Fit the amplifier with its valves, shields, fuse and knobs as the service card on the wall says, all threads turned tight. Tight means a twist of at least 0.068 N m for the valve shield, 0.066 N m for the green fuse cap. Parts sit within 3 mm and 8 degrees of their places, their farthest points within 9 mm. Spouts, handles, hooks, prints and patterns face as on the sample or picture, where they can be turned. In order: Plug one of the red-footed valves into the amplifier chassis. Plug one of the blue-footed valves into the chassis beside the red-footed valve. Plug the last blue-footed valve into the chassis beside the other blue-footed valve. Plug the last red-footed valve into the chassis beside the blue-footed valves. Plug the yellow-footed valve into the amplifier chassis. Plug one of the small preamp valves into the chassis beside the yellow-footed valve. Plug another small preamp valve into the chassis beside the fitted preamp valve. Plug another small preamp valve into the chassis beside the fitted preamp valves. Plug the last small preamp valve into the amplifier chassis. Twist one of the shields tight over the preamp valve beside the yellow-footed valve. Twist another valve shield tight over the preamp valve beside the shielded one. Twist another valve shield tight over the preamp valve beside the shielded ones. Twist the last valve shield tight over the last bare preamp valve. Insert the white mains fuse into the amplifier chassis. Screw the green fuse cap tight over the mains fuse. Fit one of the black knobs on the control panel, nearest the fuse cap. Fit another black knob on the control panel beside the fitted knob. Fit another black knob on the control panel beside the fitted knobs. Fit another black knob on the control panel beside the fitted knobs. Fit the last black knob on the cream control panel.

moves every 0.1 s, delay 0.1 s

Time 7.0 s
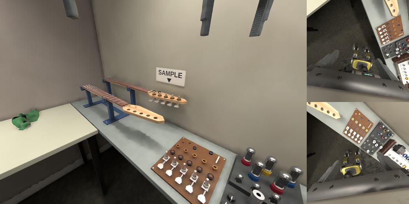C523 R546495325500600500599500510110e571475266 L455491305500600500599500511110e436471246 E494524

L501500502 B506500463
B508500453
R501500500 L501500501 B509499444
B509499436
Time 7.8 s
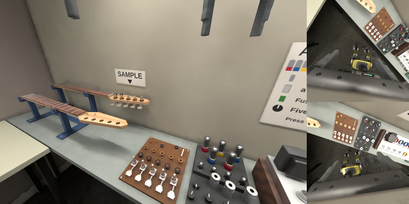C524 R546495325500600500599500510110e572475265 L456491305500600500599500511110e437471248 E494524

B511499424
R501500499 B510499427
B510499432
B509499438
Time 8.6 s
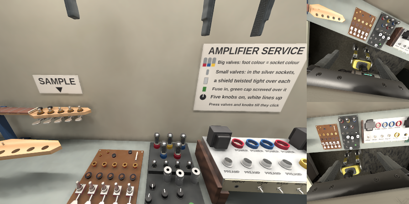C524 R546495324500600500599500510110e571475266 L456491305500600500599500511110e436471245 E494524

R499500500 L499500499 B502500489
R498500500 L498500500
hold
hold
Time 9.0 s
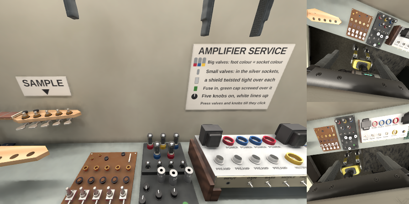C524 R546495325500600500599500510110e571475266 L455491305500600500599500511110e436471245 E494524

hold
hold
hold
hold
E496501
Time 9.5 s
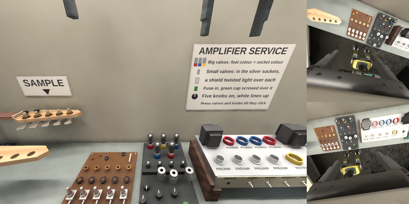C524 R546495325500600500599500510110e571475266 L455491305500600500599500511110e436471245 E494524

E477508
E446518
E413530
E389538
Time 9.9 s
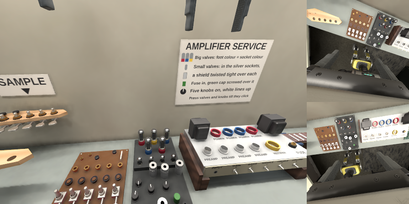C527 R527494331500600500596500528110e562473278 L442489295500600500596500529110e433469233 E483527

E381540
E391537
E418527
hold
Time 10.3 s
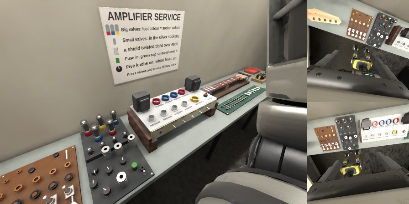C536 R477490331500600500573500569110e532470300 L417485261500600500572500569110e438465201 E456537

hold
hold
hold
hold
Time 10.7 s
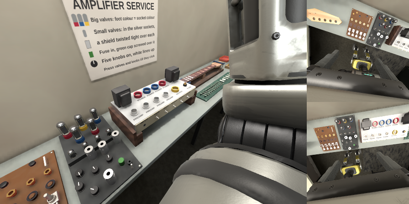C538 R469489329500600500567500574110e526469303 L415485254500600500567500574110e440465197 E452538

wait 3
R498501500
R495504499499500502500
R491508499497501503500
R487510498496502504500
R483513497494502505500
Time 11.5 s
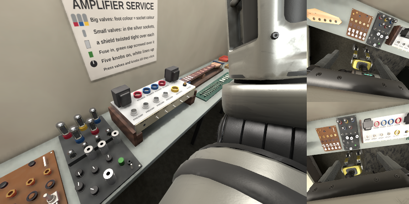C538 R466492329497600497568504573110e526470304 L415485254500600500567500574110e440465197 E452538

R479516495493503507500
R475519493491504508500
R473519489489505509500e499510516
R471519486487506509500e499512518
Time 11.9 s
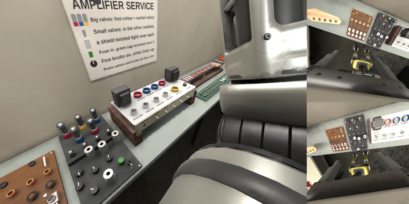C538 R456499326486598486570520568110e526473309 L415485254500600500567500574110e440465197 E452538

R469519483484508509500e499512518
R467518480481510510500e500513519
R467515477479512510500e501515520
R468511474476513509500e502518521
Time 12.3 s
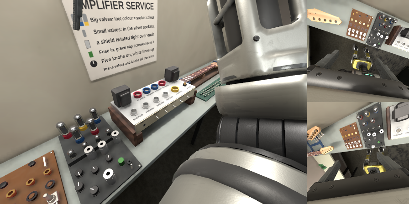C538 R443507318470589465574545550110e526479317 L415485255500600500567500574110e440465197 E452538

R469507473472515508500e502520522
R470502473469517506500e503521522
R472497475466518504500e504522521
R475491478463519502500e506524521
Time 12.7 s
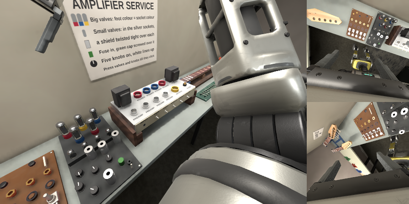C538 R429509307450564442575565508110e526488326 L415485255500600500567500574110e440465197 E452538

R477487484459521500500e508525520
R480484491456522497500e509526519
R483483500453522493500e510526517
R485485509451522490500e511526516
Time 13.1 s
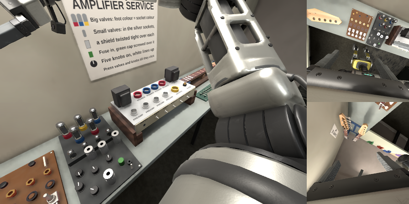C538 R420503301431525432569549447110e530499334 L415485254500600500567500574110e440465197 E452538

R487491518449522487500
R489500526447522484500
R492510531446522481500
R496522534446522479500
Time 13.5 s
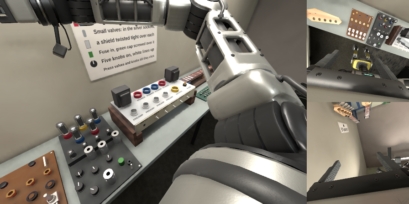C538 R414501309412495452547477415110e536509340 L415485255500600500567500574110e440465197 E452538

R501536535446522477500
R507548532446522474500
R514558526447522473500
R520564518448522472500
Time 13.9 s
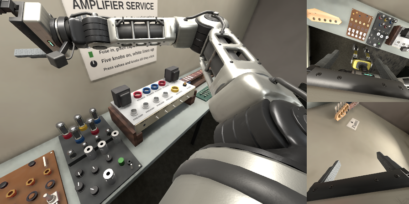C538 R416518323401505486502410456110e543519342 L415485254500600500567500574110e440465197 E452538

R524565511450523471500
R525557505452524472500e506510501
R523546501455526475500e499508501
R519534499460527478500e493503501
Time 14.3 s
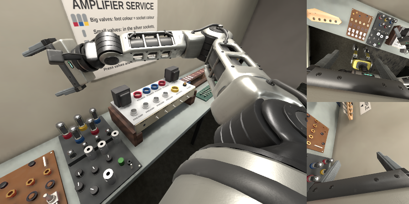C538 R426544328409542503461414535110e546524343 L415485254500600500567500574110e440465197 E452538

R515524498464527481500e489500501
R514518497468527482500e487499501
R515514495471527483500e488498501
R517511493474527484500e487498500
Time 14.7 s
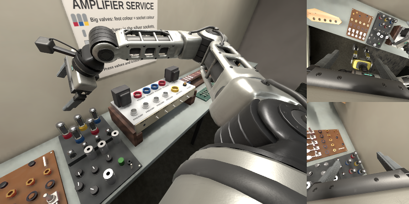C538 R433554326428569507468458585110e541524344 L415485255500600500567500574110e440465197 E452538

R518510492477527485500e489498500
R519509491480527485500e488499500
R520506491482526485500e489500500
R521504490484525485500e488498499
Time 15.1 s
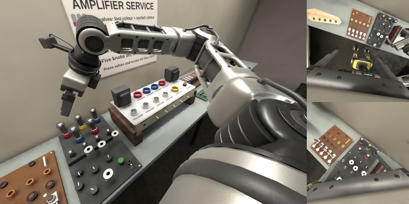C538 R442559322448585506502494600110e536523344 L415485255500600500567500574110e440465197 E452538

R521503490487523485500e488499499
R520501490489522486500e489498499
R520500491491521487500e490500499
R519499492493519488500e491500499
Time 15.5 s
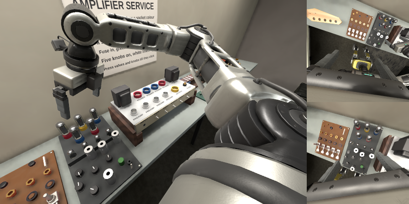C538 R451559318470595503536508593110e532523343 L415485255500600500567500574110e440465197 E452538

R518498492494517489500e492500499
R516497493495515489500e492499499
R515497495497513490500e493499499
R514497496498512492500e495500499
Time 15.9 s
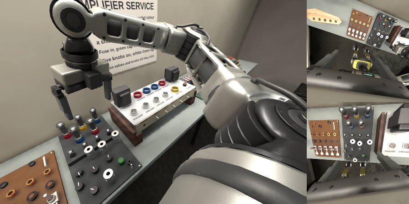C538 R458558315487599501559508580110e529523343 L415485255500600500567500574110e440465197 E452538

R512496496499510493500e495499499
R510497496499508494500e495499499
R507497497499507495500e497501500
R506498498499505496500
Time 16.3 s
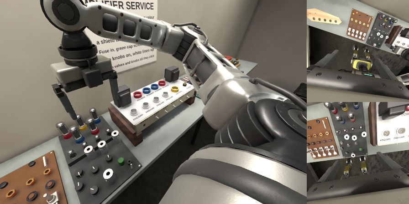C538 R463557313496600500571502570110e527523343 L415485255500600500567500574110e440465197 E452538

R504499499500503497500
R502499500
hold
hold
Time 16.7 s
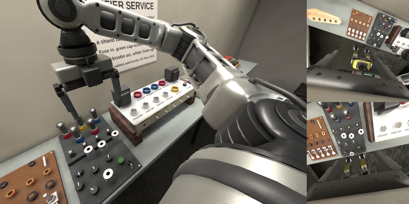C538 R465556313500600500574500567110e527522343 L415485254500600500567500574110e440465197 E452538

R495506504501501501460e501498500
R488513510502501502460e499496499
R479522518503500503460e496503500
R472530523504499504477
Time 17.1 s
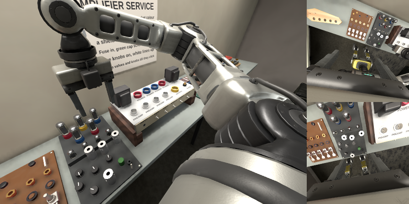C538 R461560316498600502574500567055e526522343 L415485255500600500567500574110e440465197 E452538

R468535526505500505500
R467535527506500505500
R467535527506500505500
R467536526506500506500
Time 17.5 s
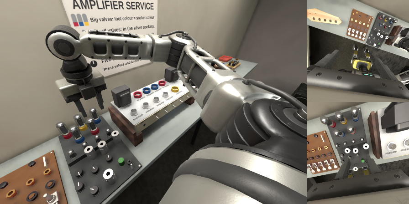C538 R448575327492599509574500567047e520529342 L415485254500600500567500574110e440465197 E452538

R469538525506500506500
R473537523506500505500
R481530517505500504500
R489521509503499503500
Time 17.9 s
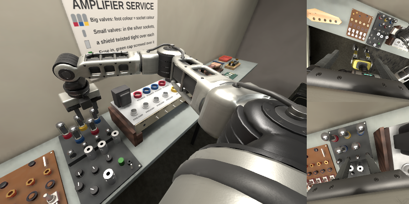C538 R435590338485597517575499567047e514537341 L415485254500600500567500574110e440465197 E452538

R495511504
R499503501500500501500
hold
hold
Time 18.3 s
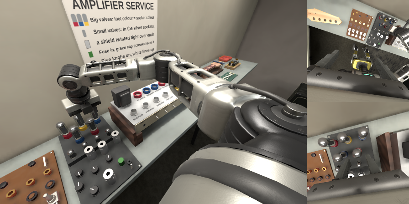C538 R433594339483597519574500567047e514538341 L415485254500600500567500574110e440465197 E452538

R498509501
R495519502501500501500
R494527504
R495528505
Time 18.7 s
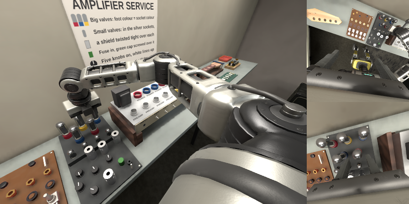C538 R432600340482596520574500567047e513542340 L415485254500600500567500574110e440465197 E452538

R496524504
R497517504
R498511502
R499506501
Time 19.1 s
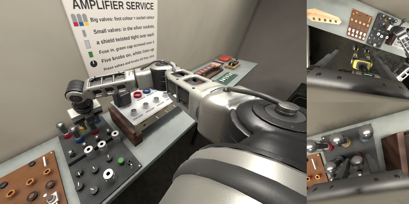C538 R431609342482596520574500567047e511546339 L415485254500600500567500574110e440465197 E452538

hold
hold
R500500500500500500460
R500500500500500500460
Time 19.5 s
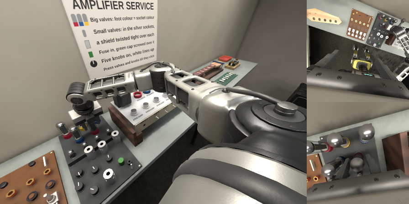C538 R430610342482596520574500567047e511546339 L415485254500600500567500574110e440465197 E452538

R500500500500500500465
hold
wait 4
R500491500
R500481500
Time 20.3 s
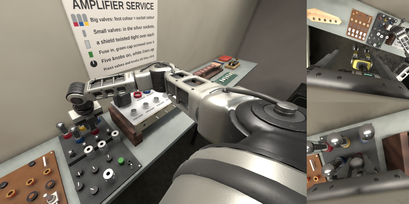C538 R430610342482596520574500567031e511546339 L415485254500600500567500574110e440465197 E452538

R501470503
R504463508e505480504
R510460520
R516463532
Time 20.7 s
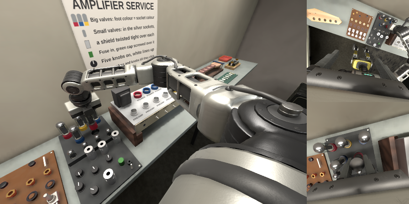C538 R431596345482596520574500567031e514538341 L415485254500600500567500574110e440465197 E452538

R516467540
R514470543
R514475546
R517480547
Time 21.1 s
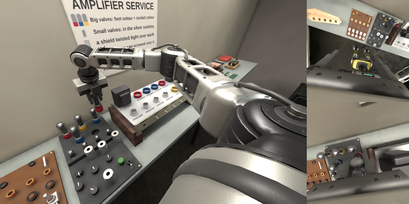C538 R438582362482596519574500567031e520534342 L415485254500600500567500574110e440465197 E452538

R526487544e517492503
R536492539
R542495535
R544496532
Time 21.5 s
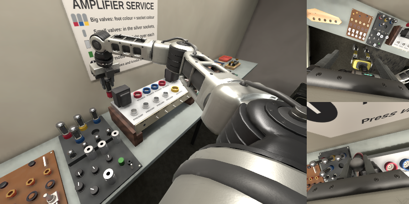C538 R451576380482596520574500567031e530532344 L415485254500600500567500574110e440465197 E452538

R546495530
R547494528
R547494526
R548494526e529497497
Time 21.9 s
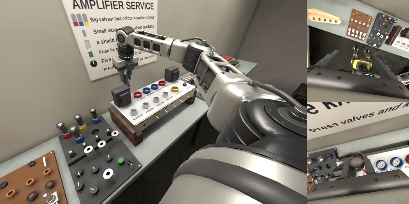C538 R471574393482596520574500567031e543532344 L415485254500600500567500574110e440465197 E452538

R548494526e527496496
R549494525
R549495523
R549495522
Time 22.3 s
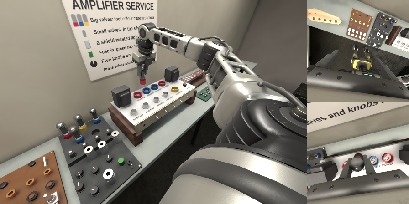C538 R493572404482596519574500567031e554532343 L415485255500600500567500574110e440465197 E452538

R549495521
R546497520
R533503514
R519509508
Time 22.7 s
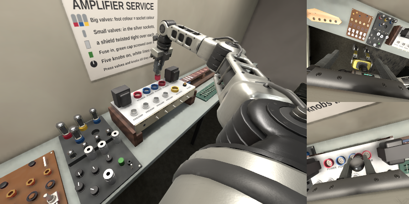C538 R513571413482596519574501567031e560532341 L415485254500600500567500574110e440465196 E452538

R507507504
hold
hold
hold
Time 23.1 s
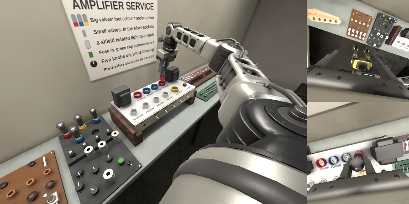C538 R516573414482596520574500567031e560533341 L415485254500600500567500574110e440465196 E452538

hold
R500505501
R500509502
R500511502501501501500
R500512500
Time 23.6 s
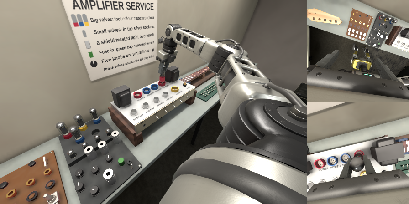C538 R516575415482596520574500567031e560534341 L415485254500600500567500574110e440465196 E452538

R500513500500500500500
R500513501
R499513501
R499518502
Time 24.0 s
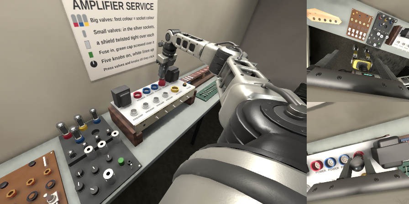C537 R516579415481596521575500567031e561535342 L415485254500600500567500574110e440465197 E452538

R499519502
hold
hold
R499511501
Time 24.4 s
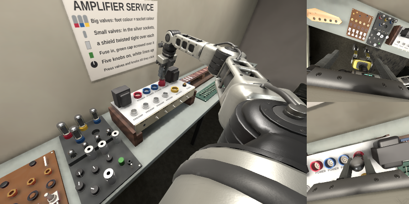C537 R516579416482596521575500567031e560535342 L415485254500600501567499574110e440465197 E452538

R500505500
R500501499
R500499499
R500498499
